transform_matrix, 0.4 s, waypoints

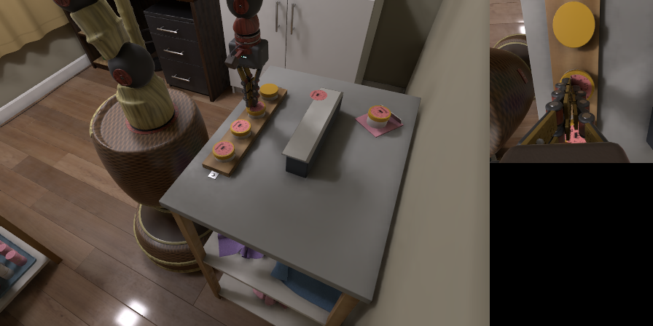R 388 -34 68, 1 0 -100, 93 -38 1, 0. Base. Camera 476 -729 601, -12 64 -76, 99 10 -7
matrix: 0.379 0.925 0.013 0.388 0.926 -0.379 0.001 -0.034 0.006 0.012 -1.000 0.068; gripper: 0.000
base: 0.000 0.000 0.000

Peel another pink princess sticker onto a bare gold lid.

matrix: 0.379 0.925 0.011 0.388 0.925 -0.379 0.000 -0.035 0.004 0.010 -1.000 0.068; gripper: 0.024
base: 0.001 0.000 0.000
